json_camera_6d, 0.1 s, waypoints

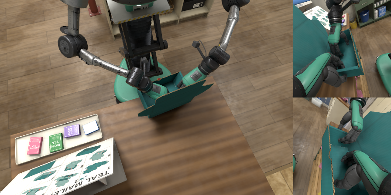R 59 -3 842, 0 37 93, 98 18 -7, 63, tips 14 7 124, 20 85 125, 4 85 125, -13 86 122, -28 88 109. L 182 -61 834, -9 28 96, 76 -60 25, 21, tips 15 -31 123, 21 -63 124, 4 -69 125, -13 -74 121, -26 -73 109. Base. Camera 1598, 1 -37 -93
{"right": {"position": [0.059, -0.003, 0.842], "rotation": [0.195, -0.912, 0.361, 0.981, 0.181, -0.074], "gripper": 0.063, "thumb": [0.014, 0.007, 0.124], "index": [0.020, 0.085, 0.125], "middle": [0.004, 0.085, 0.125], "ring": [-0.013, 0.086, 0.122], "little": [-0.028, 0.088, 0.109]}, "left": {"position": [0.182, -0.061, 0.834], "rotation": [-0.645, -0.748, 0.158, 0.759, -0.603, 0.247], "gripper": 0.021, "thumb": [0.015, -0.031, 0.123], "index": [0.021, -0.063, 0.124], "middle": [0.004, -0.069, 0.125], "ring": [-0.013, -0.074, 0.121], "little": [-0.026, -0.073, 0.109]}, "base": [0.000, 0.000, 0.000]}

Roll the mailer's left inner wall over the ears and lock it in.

{"right": {"position": [0.057, 0.000, 0.855], "rotation": [0.189, -0.916, 0.355, 0.982, 0.171, -0.081], "gripper": 0.060, "thumb": [0.015, 0.009, 0.125], "index": [0.022, 0.084, 0.126], "middle": [0.004, 0.085, 0.125], "ring": [-0.013, 0.086, 0.122], "little": [-0.028, 0.088, 0.109]}, "left": {"position": [0.186, -0.060, 0.831], "rotation": [-0.693, -0.716, 0.086, 0.713, -0.662, 0.232], "gripper": 0.004, "thumb": [0.017, -0.049, 0.119], "index": [0.021, -0.058, 0.123], "middle": [0.005, -0.061, 0.123], "ring": [-0.013, -0.070, 0.120], "little": [-0.028, -0.069, 0.109]}, "base": [0.000, 0.000, 0.000]}
